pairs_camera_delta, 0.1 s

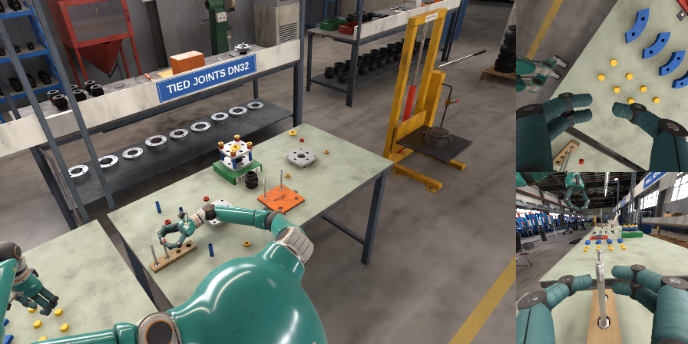R -384 285 1385, -75 48 -46, -65 -40 64, 24, tips 0 -21 129, 12 20 130, -12 20 130. L -641 404 1023, 5 82 58, -97 -10 22, 24, tips 0 22 129, 12 -20 130, -12 -20 131. Base. Camera 1111, -5 -82 -57

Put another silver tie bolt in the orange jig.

R: position x=+0 y=+0 z=+0 grip=-7 thumb thumb_x=+0 thumb_y=+5 thumb_z=+0 index index_x=+0 index_y=-4 index_z=+0 middle middle_x=+0 middle_y=-4 middle_z=+0 | L: position x=+0 y=+0 z=+0 grip=+1 thumb thumb_x=+0 thumb_y=+0 thumb_z=+0 index index_x=+0 index_y=+0 index_z=+0 middle middle_x=+0 middle_y=+0 middle_z=+0 | base forward=+0 left=+0 turn_left=+0.0
